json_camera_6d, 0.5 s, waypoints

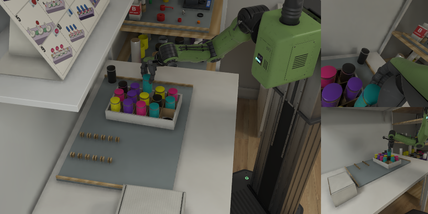R -58 -134 1867, -16 77 62, -46 -61 64, 37, tips 15 18 124, 24 70 126, 6 71 125, -10 43 56. Base. Camera 1293, 0 -75 -66
{"arm": {"position": [-0.058, -0.134, 1.867], "rotation": [-0.874, 0.183, -0.450, -0.459, -0.612, 0.644], "gripper": 0.037, "thumb": [0.015, 0.018, 0.124], "index": [0.024, 0.070, 0.126], "middle": [0.006, 0.071, 0.125], "ring": [-0.010, 0.043, 0.056]}, "base": [0.000, 0.000, 0.000]}

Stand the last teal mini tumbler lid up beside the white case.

{"arm": {"position": [-0.059, -0.090, 1.906], "rotation": [-0.829, 0.239, -0.506, -0.544, -0.558, 0.627], "gripper": 0.022, "thumb": [0.018, 0.031, 0.122], "index": [0.023, 0.063, 0.124], "middle": [0.006, 0.065, 0.124], "ring": [-0.010, 0.042, 0.056]}, "base": [0.000, 0.000, -0.001]}
